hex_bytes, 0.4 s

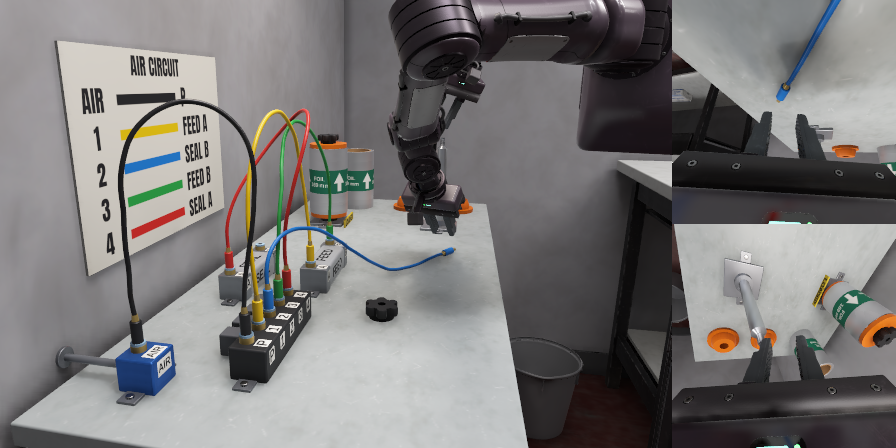R 247 84 1273, -32 89 32, -95 -29 -15, 27. L 222 290 1058, 35 76 54, -84 0 55, 27. Base. Camera 356, 0 26 97, 100 1 0

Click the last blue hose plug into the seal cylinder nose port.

7FB7FE803800800800C068277E889F86081D873C04800800800
